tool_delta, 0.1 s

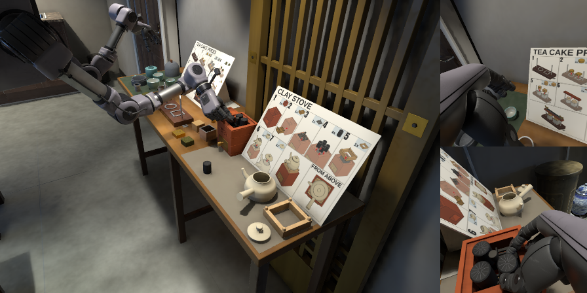R 37 518 1013, 67 74 6, -4 12 -99, 14, tips 15 26 124, 22 65 126, 5 45 63, -12 43 56, -28 40 51. L -335 351 1489, 39 92 3, -22 12 -97, 96, tips 15 12 123, 26 -105 124, 5 -106 125, -16 -106 122, -40 -102 103. Base. Camera 646, 0 54 84, 100 0 0

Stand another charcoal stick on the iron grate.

R500500500500500500499t499499500i500500500m500500500r500500500l500500500 B500500500
